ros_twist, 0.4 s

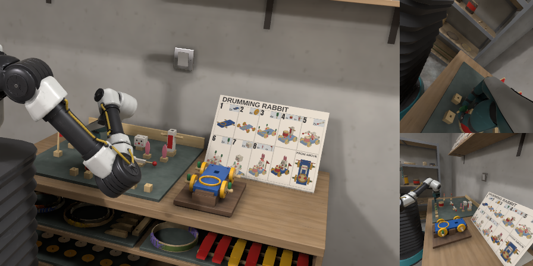R 345 -214 95, 1 5 -100, 13 99 5, 1, tips 15 35 124, 16 59 125, 7 44 72, -10 40 64, -21 39 58. Base. Camera -1022 -765 690, 94 12 -32, 16 -98 9

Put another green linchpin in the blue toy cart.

twist: {linear: {x: 0.036, y: -0.046, z: 0.007}, angular: {x: -0.03, y: 0.02, z: -0.16}}
gripper: {position: 0.000}
thumb: {thumb_x: 0.000, thumb_y: 0.000, thumb_z: 0.000}
index: {index_x: 0.000, index_y: 0.000, index_z: 0.000}
middle: {middle_x: 0.000, middle_y: 0.000, middle_z: 0.000}
ring: {ring_x: 0.000, ring_y: 0.000, ring_z: 0.000}
little: {little_x: 0.000, little_y: 0.000, little_z: 0.000}
cmd_vel: {linear: {x: 0.000, y: 0.000}, angular: {z: 0.000}}
